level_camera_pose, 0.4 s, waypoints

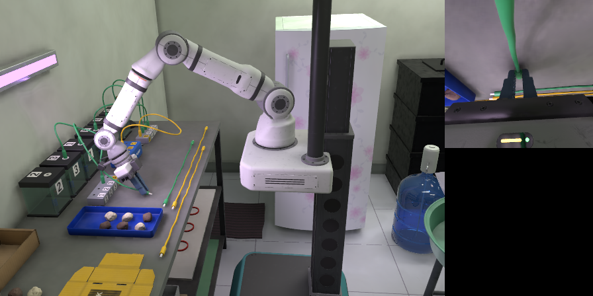R -313 697 1229, 46 89 -6, 13 1 99, 11. Base. Camera 1518, -2 41 91, 100 5 0
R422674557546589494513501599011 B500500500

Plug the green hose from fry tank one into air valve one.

R414665554527596493523501597000
